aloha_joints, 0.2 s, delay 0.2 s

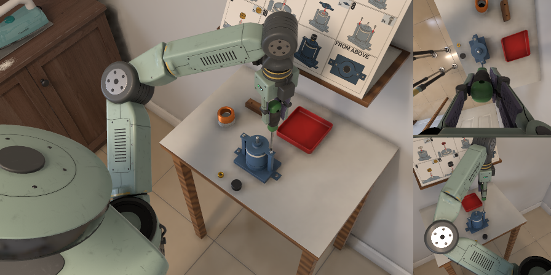R joints -49 118 66 95 59 109 -128, 663 -46 283, 0 2 -100, 95 -31 -1, 31. Torso joints 597. Base. Camera 140 -396 1064, 38 45 -81, 66 -74 -10
[-0.857, 2.065, 1.160, 1.650, 1.027, 1.907, -2.240, 0.26, 0.597, 0.000, 0.000, 0.000]

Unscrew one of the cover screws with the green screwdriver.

[-0.811, 1.970, 1.081, 1.667, 1.118, 1.987, -1.437, 0.01, 0.598, 0.000, 0.000, 0.000]
